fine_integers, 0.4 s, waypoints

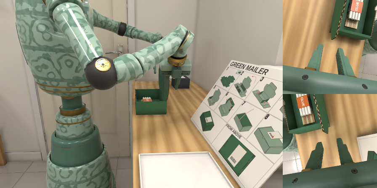R 442 -229 159, 6 45 -89, 99 -14 -1, 31. L 491 141 156, -7 -45 -89, -99 13 1, 30. Base. Camera 188 -922 346, 17 94 -29, 98 -18 0
44241,-22873,15936,-21039,-18277,-4948,3055,49078,14078,15628,18175,-20656,4182,2981,0,0,0

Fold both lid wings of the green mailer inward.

44613,-19274,14893,-21361,-17973,-4996,3055,48604,10202,14642,18418,-20446,4157,2981,4,3,2
